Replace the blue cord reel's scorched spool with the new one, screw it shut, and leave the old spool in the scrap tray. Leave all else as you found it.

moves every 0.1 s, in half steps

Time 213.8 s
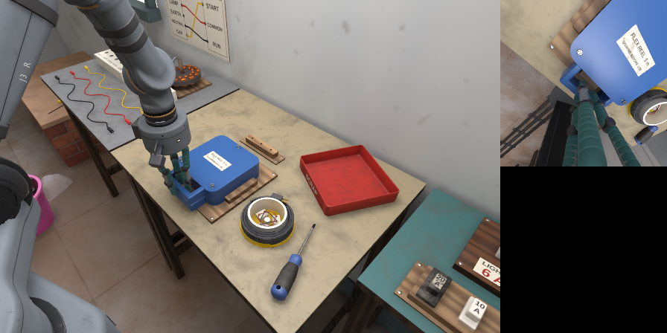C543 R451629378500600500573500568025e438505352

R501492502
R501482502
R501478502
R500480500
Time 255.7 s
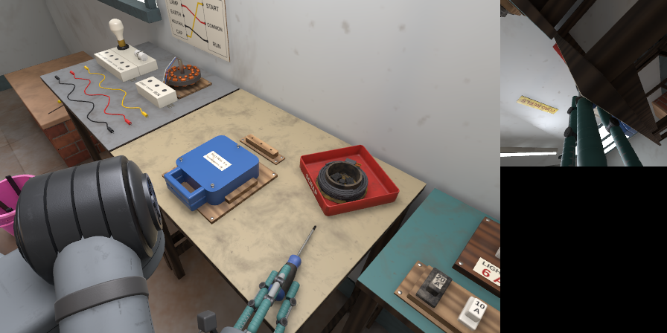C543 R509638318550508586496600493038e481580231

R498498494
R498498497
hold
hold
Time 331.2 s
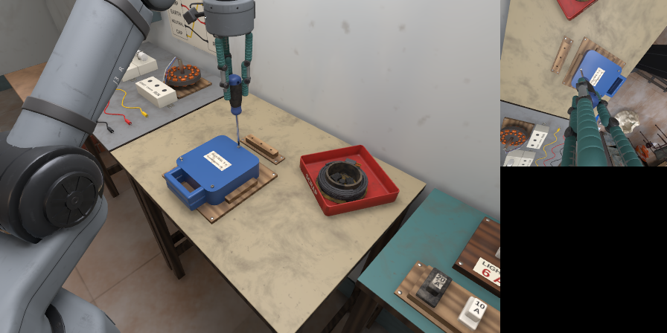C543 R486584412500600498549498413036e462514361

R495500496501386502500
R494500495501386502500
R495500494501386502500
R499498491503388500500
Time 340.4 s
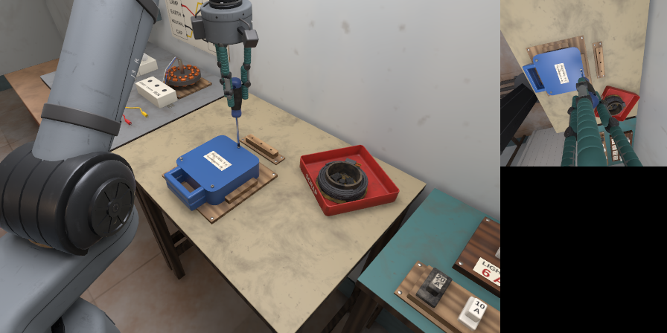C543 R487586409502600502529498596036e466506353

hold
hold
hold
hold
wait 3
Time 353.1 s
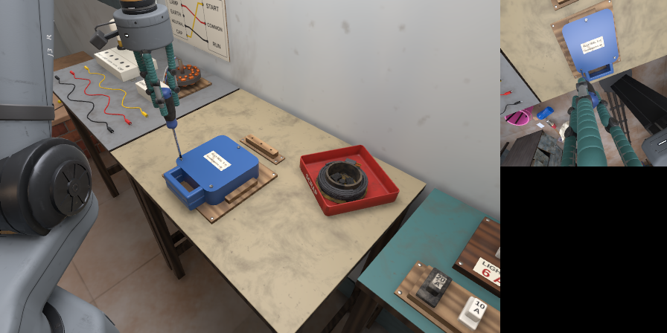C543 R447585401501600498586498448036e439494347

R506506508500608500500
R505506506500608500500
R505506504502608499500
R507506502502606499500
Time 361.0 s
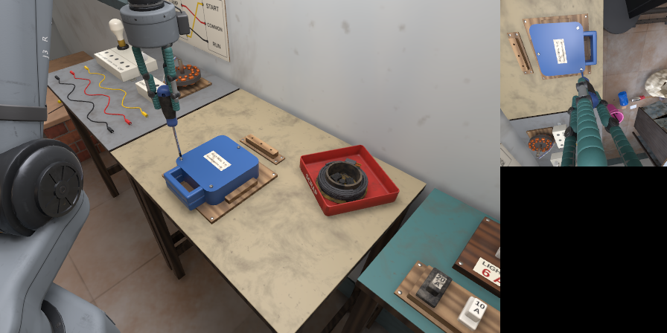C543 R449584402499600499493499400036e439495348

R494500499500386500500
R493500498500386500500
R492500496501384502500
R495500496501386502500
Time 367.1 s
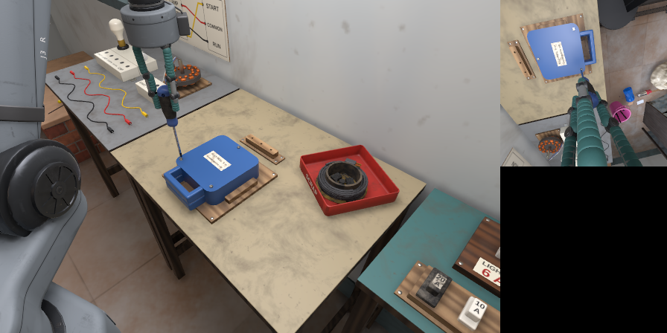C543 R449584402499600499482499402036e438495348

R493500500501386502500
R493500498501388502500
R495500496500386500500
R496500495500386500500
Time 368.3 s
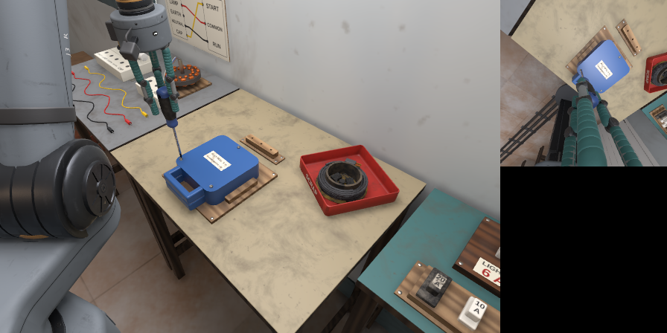C543 R447584399503600501568497574036e443492343

R508500497498388501500
R508502497501386502500
R506502498501394502500
R504502499500432500500
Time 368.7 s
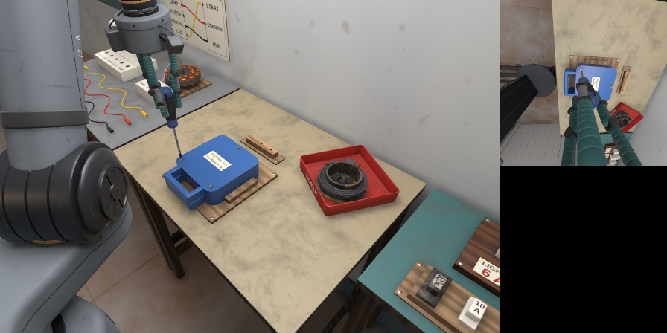C543 R449584398501600502492498600036e447493341

R501506502500476500500
R498508501500496500500
R500508500
hold
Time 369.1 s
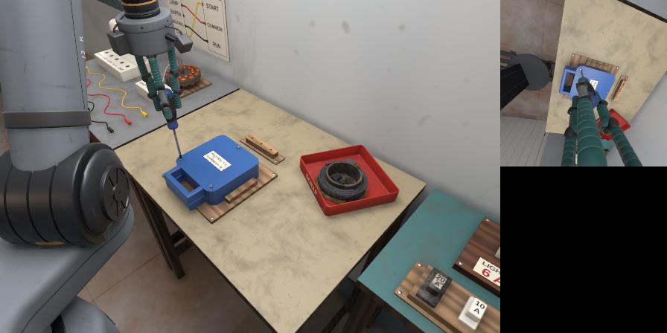C543 R449585398501600502481498598036e447493342

hold
hold
hold
hold
hold
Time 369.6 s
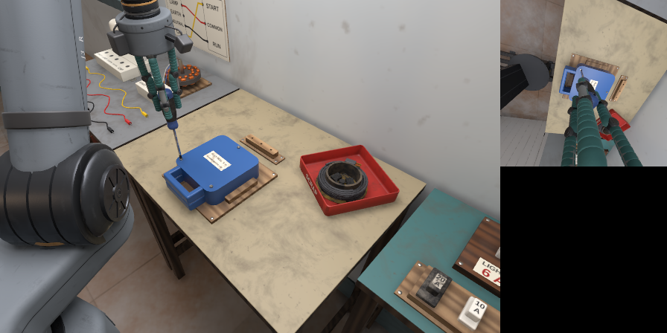C543 R449585398501600502481498598036e447493342

hold
hold
R498506501500544500500
R494508502500590500500
R492508503499606498500
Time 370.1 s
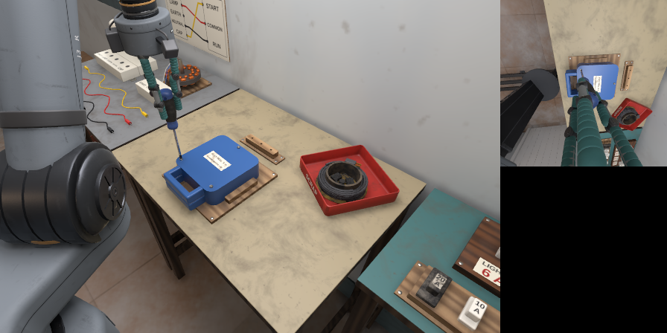C543 R448585398501600502522498597036e446493342

R494508505499606498500
R496508505500608500500
R496508505501608502500
R498508507500608500500
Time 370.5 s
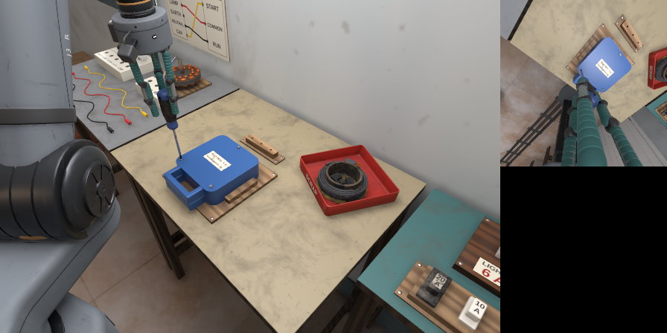C543 R447586399502600500585498553036e443493344

R499508508500608500500
R499508508500610500500
R500508507502608499500
R500508507502608499500
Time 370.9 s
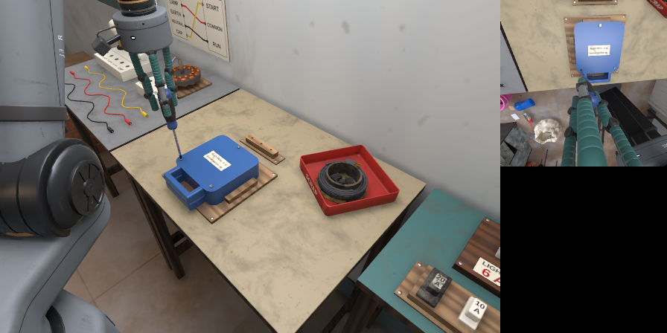C543 R447586400502600499597498476036e441494346

R503508508500608500500
R505508506500608500500
R505508506500608500500
R505508504502608499500
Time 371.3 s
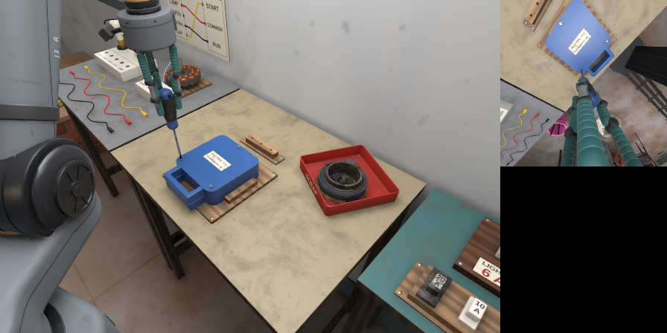C543 R448586401500600498550498414036e440495348

R505508504502608499500
R505508504500608500500
R507508502500610500500
R506508501500608500500
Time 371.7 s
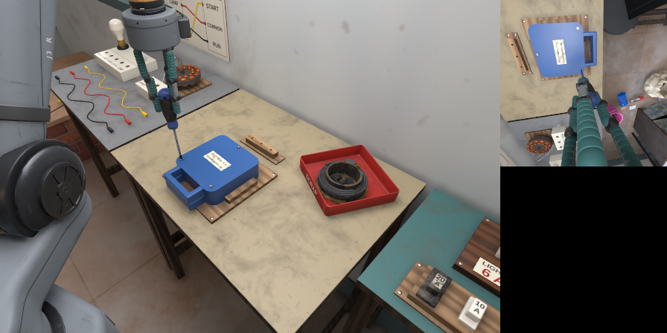C543 R449586401498600498473498404036e439495348

R504508499500606500500
R504508499499608498500
R503508498499608498500
R502508496499608498500
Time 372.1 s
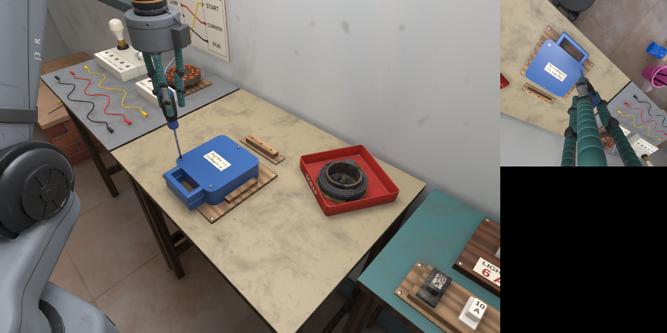C543 R450586401498600500413498451036e438495348

R500506497502598499500
R500498500500558500500
R500492503500504500500
R499490506500448500500
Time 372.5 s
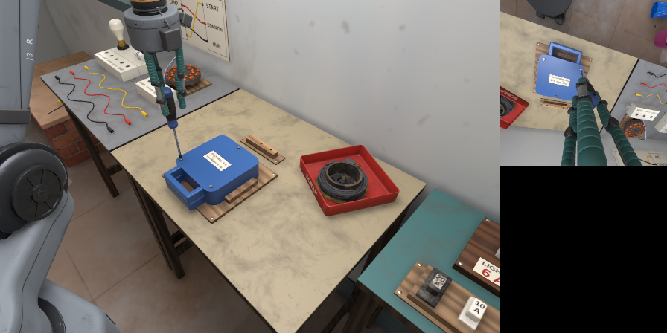C543 R450585401498600500403498475036e437495347

R498494504503408500500
R496498505501388502500
R496500505501386502500
R495500504501386502500
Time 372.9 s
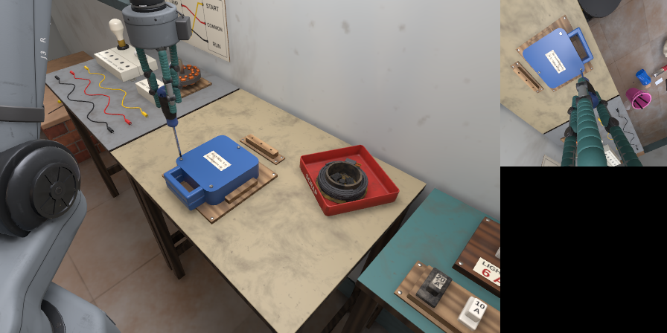C543 R449584402498600499452498412036e439495348

R494500502501386502500
R493500500500386500500
R492500499500386500500
R493500498501386502500
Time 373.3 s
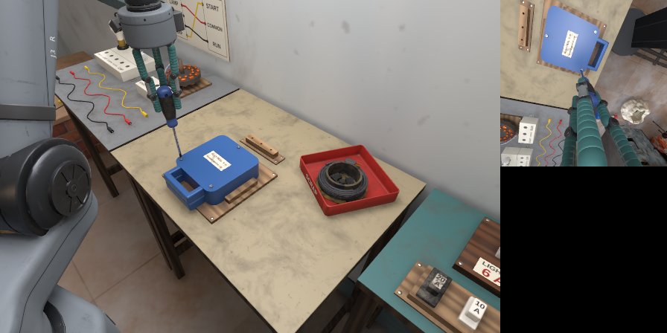C543 R448584402500600498535498406036e439495348

R495500496501386502500
R496500495501386502500
R496500495500386500500
R495498494500386500500
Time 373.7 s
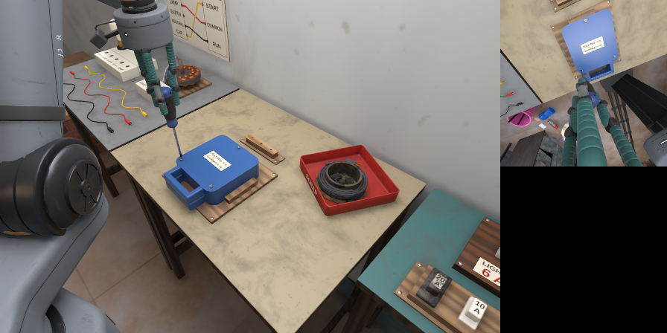C543 R447585401502600499594498465036e441494346

R497498492500386500500
R501500492498386501500
R502500493498388501500
R504500495501386502500
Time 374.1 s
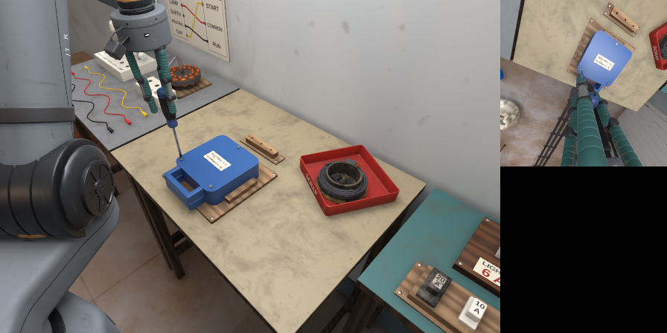C543 R447584399502600500588498548036e443493344

R504500495501386502500
R505500494500388500500
R506500495500386500500
R506500498500386500500
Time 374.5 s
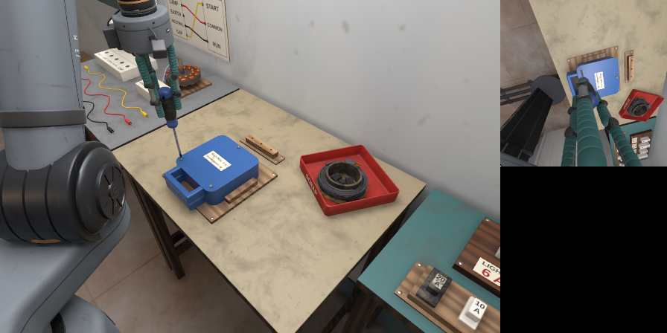C543 R448585398501600502521497598036e446492341

R506500501500394500500
R503504500500434500500
R502508499500474500500
R500508500500496500500
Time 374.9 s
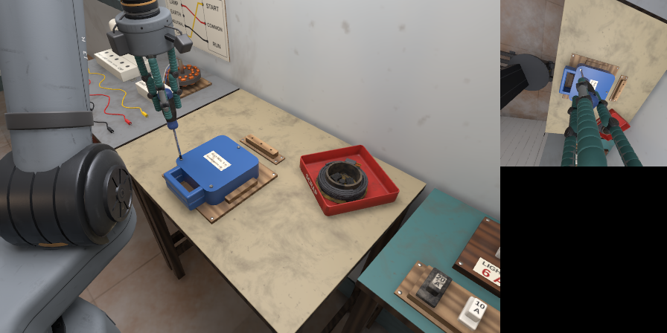C543 R449586398501600502481498598036e448493341

R501508502
hold
hold
hold
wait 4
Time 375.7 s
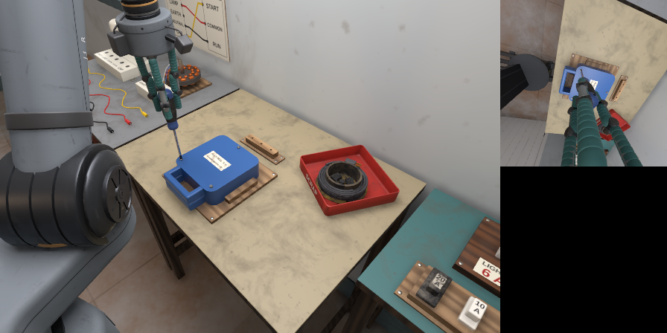C543 R449586398501600502481498598036e448493342

R498506501500544500500
R494508502500590500500
R492508503499608498500
R494508505499608498500
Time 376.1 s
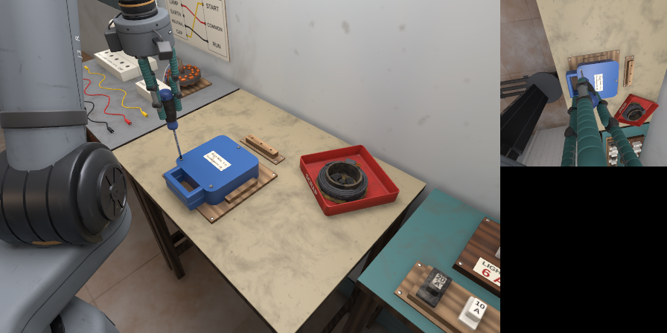C543 R448586398502600502532498595036e445493342

R496508505500606500500
R496508505500608500500
R498508507500608500500
R498508507500608500500
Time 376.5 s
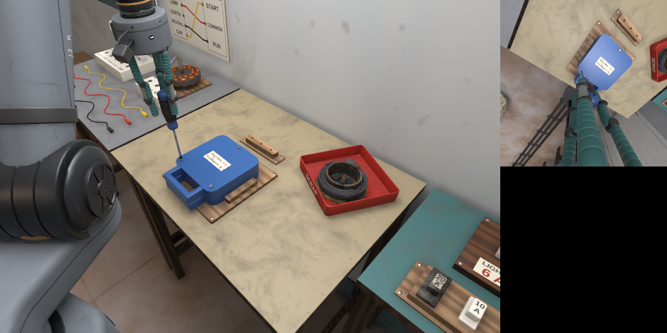C543 R447586399503600500590498543036e443494345

R499508508502608499500
R500508507500608500500
R503508508500606500500
R503508508500608500500
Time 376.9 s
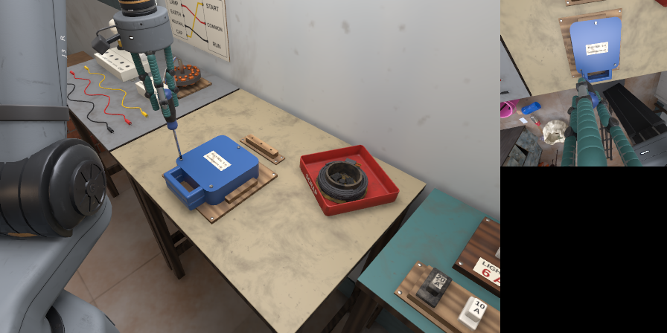C543 R447586401502600498594498467036e441495347

R503508508502610499500
R504508505502608499500
R506508505502608499500
R506508505500606500500
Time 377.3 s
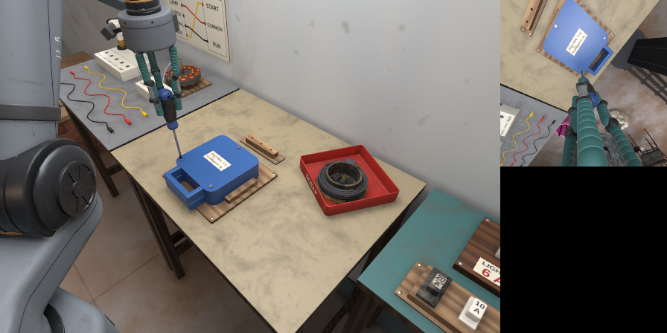C543 R448586401500600498542498409036e440495348

R505508504500608500500
R506508501502608499500
R504508499502608499500e485498496
R506508501500608500500
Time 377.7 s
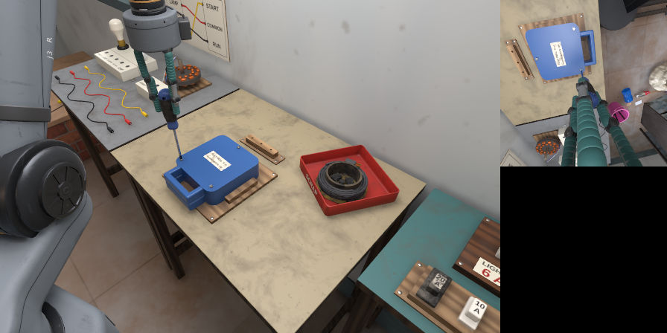C543 R450586401498600499464498407036e439495348

R503508500499608498500
R503508498499608498500
R502508496500608500500
R500506497500598500500
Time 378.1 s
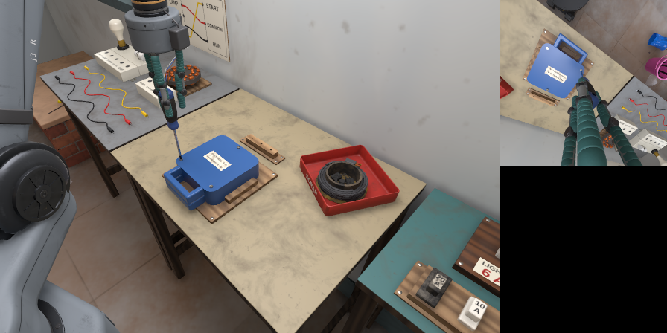C543 R450586400497600500408498461036e437495347

R500498500500556500500
R500490503500504500500
R499490506503448500500
R498494504503408500500
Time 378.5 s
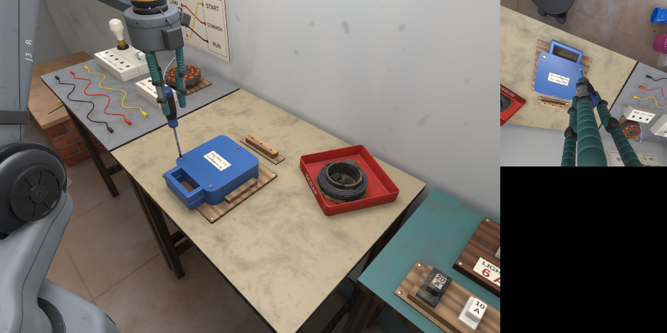C543 R450585401498600501406498467036e437495347

R495498504501390502500
R495500506500386500500
R494502505500386500500
R494500502501386502500
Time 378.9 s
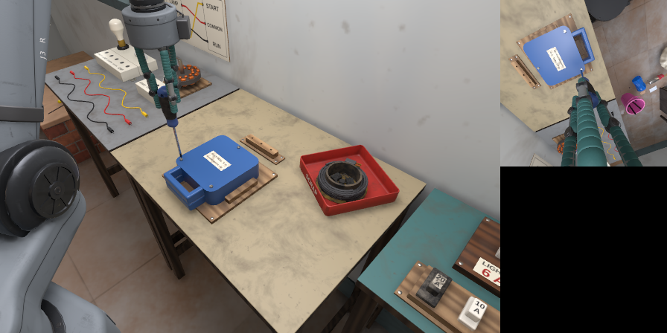C543 R449585402499600499462498408036e438495348

R494500499501386502500
R494500499501388502500
R493500498500386500500
R493500498500386500500
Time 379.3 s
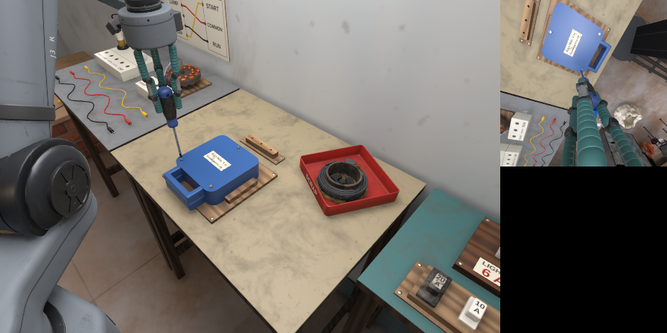C543 R448585402500600498545498411036e439495348

R495500496500386500500
R496500495500386503500
R497500492500388503500
R499498491500386500500
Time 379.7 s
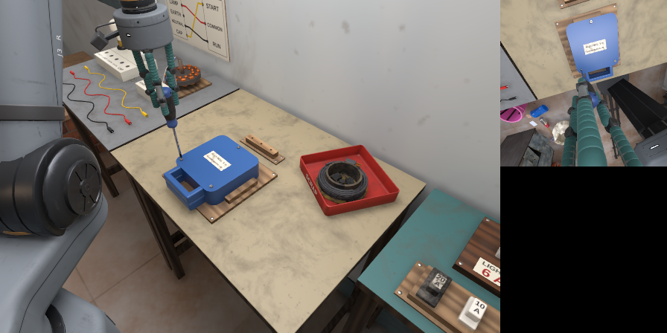C543 R447585401502600499597498475036e441494346

R500498493500386500500
R501500492500386500500
R504500495501386502500
R504500495500386503500
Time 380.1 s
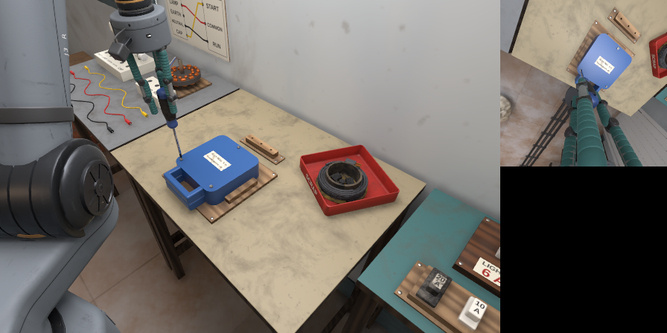C543 R447585399503600501582497557036e443493343

R504500495498386501500
R505500496500386500500
R506500498500384500500
R509500499501394502500
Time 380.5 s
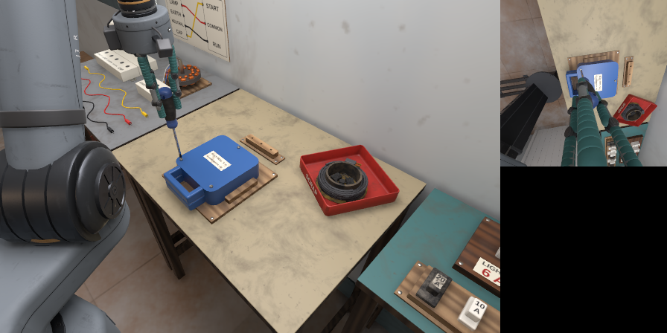C543 R448585398501600502511498599036e446493342

R506504501501434502500
R503506500500476500500
R497508500
R498508501
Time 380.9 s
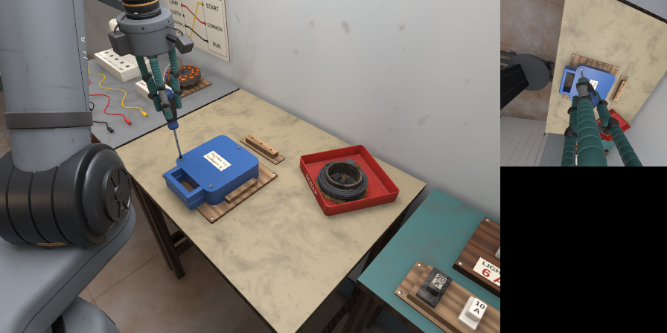C543 R449586398500600502481498598036e447493342

hold
hold
hold
hold
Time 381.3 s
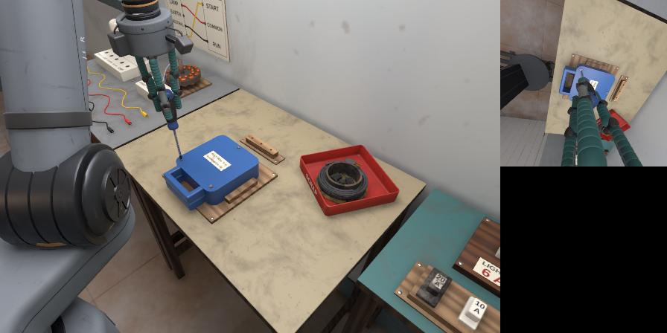C543 R449586398501600502481498598036e447493342

hold
hold
hold
R498506501500530500500
R497508500500558500500
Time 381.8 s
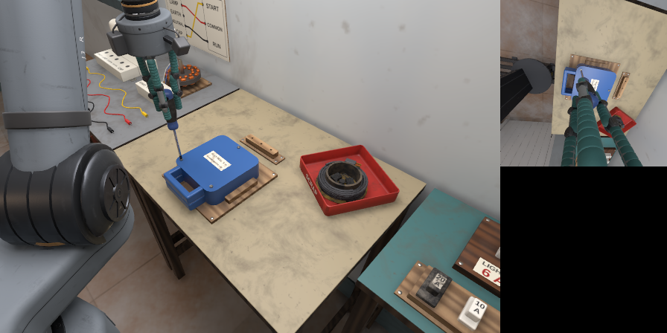C543 R449586398501600502495498600036e447493342

R496508501502568499500
R497508502500570500500
R498508504500570500500
R498508504500570500500
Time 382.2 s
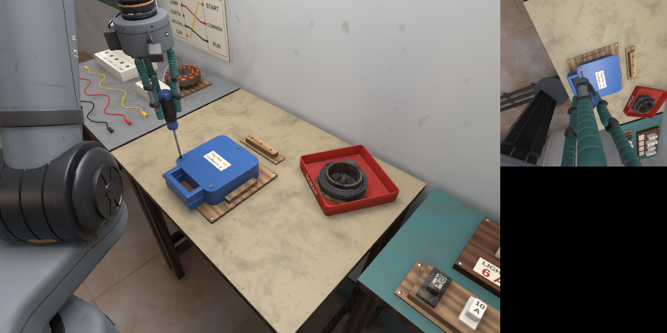C543 R448586398502600502545498590036e445493342

R497508502500570500500
R498508504500572500500
R498508504500570500500
R499508506500570500500
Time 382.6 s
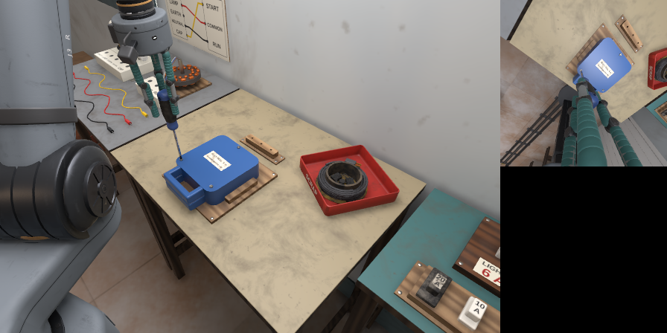C543 R447586399503600501583498556036e443493344

R499508506500570500500
R499508506500570500500
R499508506500572500500
R499508506500572500500
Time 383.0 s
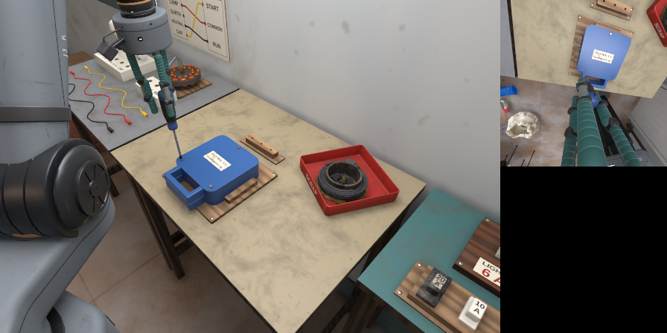C543 R447586400502600499600498507036e442494346

R499508506500570500500
R501508504500566500500
R501502502500500500500
hold
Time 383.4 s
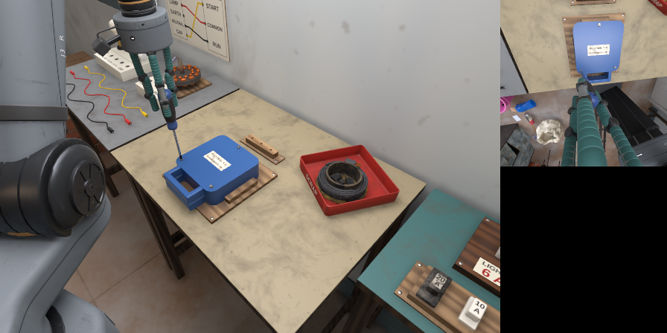C543 R447586400502600498599497488036e441494347

hold
hold
hold
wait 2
R500504503502524499500
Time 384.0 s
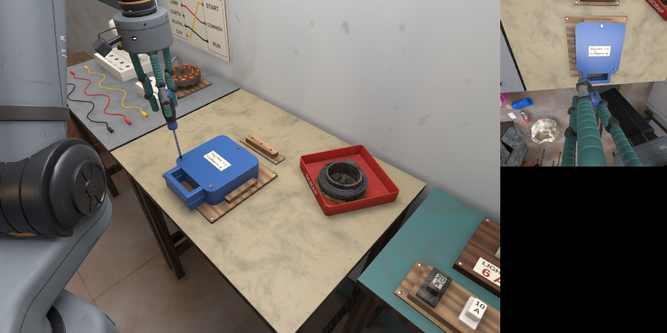C543 R447586400502600498599498489036e441494347

R500506503502546499500
R501506504502554499500
R501506504500552500500
R501506504500536500500
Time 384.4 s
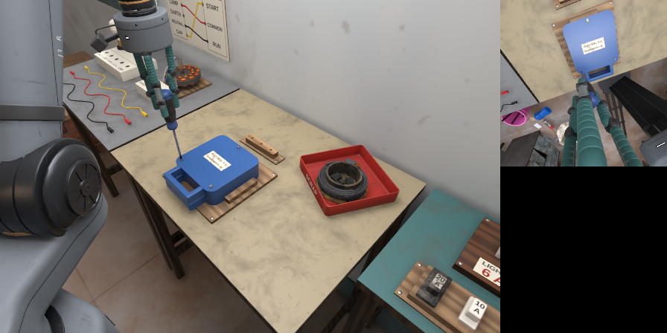C543 R447586401502600498590497456036e440495347

hold
hold
hold
hold
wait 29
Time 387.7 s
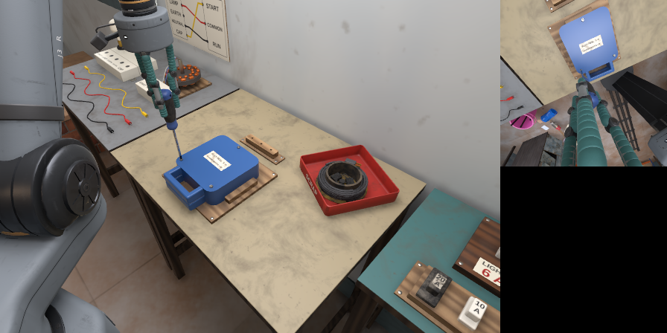C543 R447586401502600498587497451036e440495348

R500504500501492502500
R500498500501484502500
R500490500501488502500
R498478501
